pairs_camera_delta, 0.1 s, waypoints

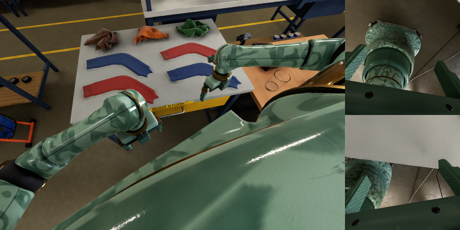R 191 -106 634, 0 44 90, 84 -49 24, 110. L -100 80 473, 0 44 90, 84 -49 24, 110. Base. Head -33 64. Camera 1359, 0 -44 -90

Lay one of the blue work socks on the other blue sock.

R: position x=-1 y=-1 z=+1 rotation rx=-0.1 ry=+0.0 rz=+0.0 | L: position x=-1 y=-1 z=+1 rotation rx=-0.1 ry=+0.0 rz=+0.0 | base forward=+4 left=+2 turn_left=-0.8
